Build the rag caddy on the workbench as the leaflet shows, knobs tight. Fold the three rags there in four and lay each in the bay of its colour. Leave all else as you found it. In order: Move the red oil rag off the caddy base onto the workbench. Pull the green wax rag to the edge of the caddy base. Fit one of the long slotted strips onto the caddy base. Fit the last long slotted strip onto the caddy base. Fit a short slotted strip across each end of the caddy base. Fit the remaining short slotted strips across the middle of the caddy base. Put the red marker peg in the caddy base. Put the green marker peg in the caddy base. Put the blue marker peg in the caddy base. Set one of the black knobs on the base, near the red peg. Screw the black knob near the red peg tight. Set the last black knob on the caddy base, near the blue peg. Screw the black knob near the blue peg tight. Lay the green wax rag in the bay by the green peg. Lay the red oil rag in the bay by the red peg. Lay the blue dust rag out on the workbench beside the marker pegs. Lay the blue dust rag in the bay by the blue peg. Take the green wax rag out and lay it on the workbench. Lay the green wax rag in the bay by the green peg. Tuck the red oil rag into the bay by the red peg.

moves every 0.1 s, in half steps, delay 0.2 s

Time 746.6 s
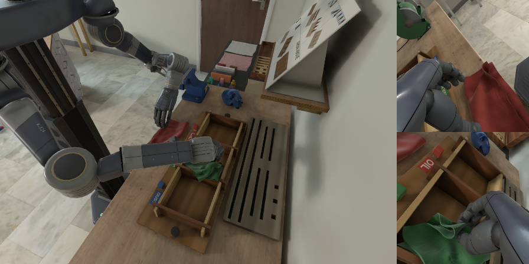C548 R510660360499600500537501593001t516543622i521559625m504560624r487555622l472557609e434595307 L464647406499600500542500591075t515498625i521408625m504408625r488407622l473407608e443625488

R502508510
R498502506
hold
hold
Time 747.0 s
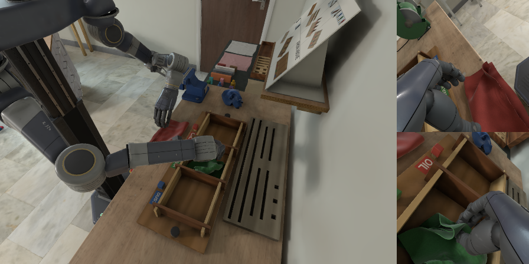C548 R511662364499600500537501593002t515543622i521559625m504560624r487555622l472557609e435596309 L464647406499600500542500591075t515498625i521408625m504408625r488407622l473407608e443625488

hold
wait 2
R499500501
R500502506501500499500
R500504508503500497500
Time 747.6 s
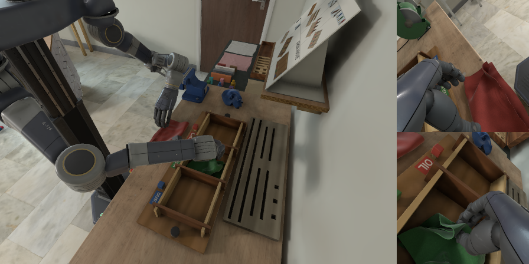C548 R511663364499600500537500593001t515543622i521559625m504560624r487555622l472557609e435596309 L464647406499600500542500591075t515498625i521408625m504408625r488407622l473407608e443625488

R500504508504500498500
R500504508504500498500
R500504508
R500502508503500497500
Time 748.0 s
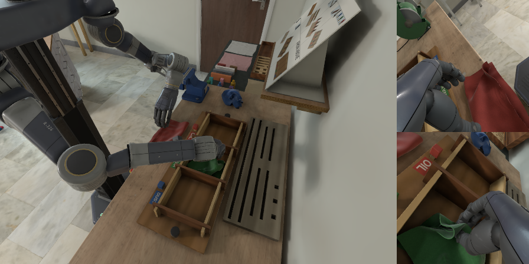C548 R512664366500600502537498593001t515543622i521559625m504560624r487555622l472557609e435598311 L464646406499600500542500591075t515498625i521408625m504408625r488407622l473407608e443625488

R500502508504500498500
R500504508504500498500
R499506507504500498500
R500508506504500498500
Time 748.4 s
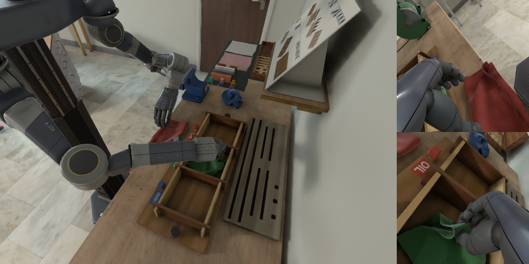C548 R513664367502600504537496593001t515543622i521559625m504560624r487555622l472557609e435599312 L464647406499600500542500591075t515498625i521408625m504408625r488407622l473407608e443625488

R500506506504500498500
R499506507503500497500
R499506507503500497500
R499506507504500498500
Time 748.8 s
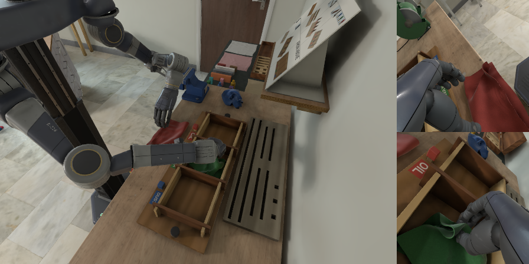C548 R514666369503600507537492593001t515543622i521559625m504560624r487555622l472557609e435601313 L464647406499600500542500591075t515498625i521408625m504408625r488407622l473407608e443625488

hold
hold
hold
hold
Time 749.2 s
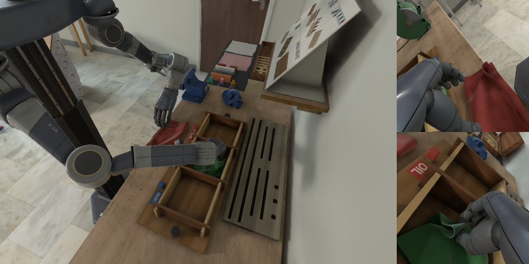C548 R514668370504599509537490592001t515543622i521559625m504560624r487555622l472557609e435602314 L464647406499600500542500591075t515498625i521408625m504408625r488407622l473407608e443625488

hold
hold
R499496499
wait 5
Rt501510496i500491497m501497499
R496498499t501508497i500492497
Rt501506498i500493498m500498499l500501500
Rt500499500i500497499m500499500r500502500l500503500
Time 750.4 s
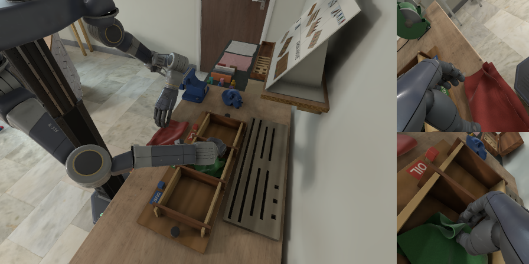C548 R514667370504599509537490592002t515543622i521559625m504560624r487555622l472557609e435602314 L464647406499600500542500591075t515498625i521408625m504408625r488407622l473407608e443625488

R497496500t499490502i500502500m500502501r500507500l500507500
Rt499488502i500504500m500503500r500508500l500507500
Rt500490502i500505501
Rt500496501i500501501r500501500l500501500
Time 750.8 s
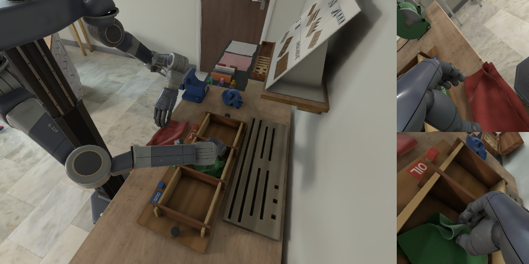C548 R514667370504599509537490592008t515537623i521560625m504561625r487560622l472562609e435602314 L464647406499600500542500591075t515498625i521408625m504408625r488407622l473407608e443625488

Rt500496500i500503500m500503500r500503500l500503500
R496496499m500503501
Rt500498500
hold
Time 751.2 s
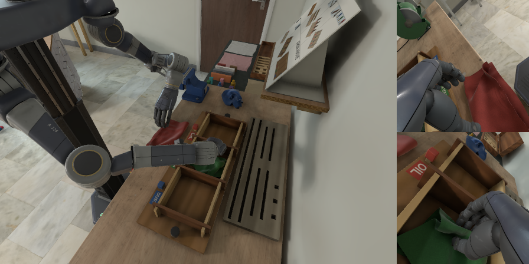C548 R514667370504599509537490592020t515529624i521564625m504564625r487565622l472566609e435602314 L464647406499600500542500591075t515498625i521408625m504408625r488407622l473407608e443625488

R499498499t500498500i500503500m500502500r500502500l500503500
R499496499t500499500i500501500m500501500r500501500l500501500
R497490500t500496500i500504500m500504500r500504500l500504500e504490498
R497484500t500499500i500501500m500501500r500501500l501501500
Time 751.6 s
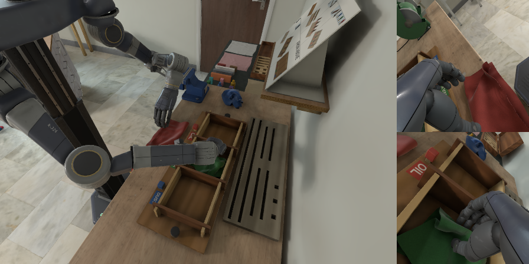C548 R514667370504599509537490592025t515527624i521567625m504567626r487567622l472569609e435602314 L464647406499600500542500591075t515498625i521408625m504408625r488407622l473407608e443625488

R497478500t500496500i500504500m500504500r500504500l501504500
R497470500t500499500i499500500m500501500r500501500l500501500
R497466500t500496500i500503500m500504500r500504500l500504500
R497468500t500499500i500501500m500500499r501500500l500501500
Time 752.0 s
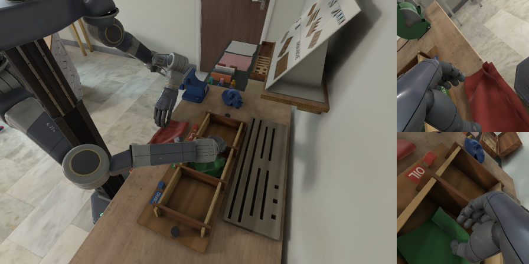C548 R514663370504599509537490592031t515524624i521570625m504570626r487570622l473572609e435600312 L464647406499600500542500591075t515498625i521408625m504408625r488407622l473407608e443625488

R496468499t500497500i500503500m500503500r500503500l500503500
R496468496m500502500
R494468492497500500500
R491470486496500502500e505474488
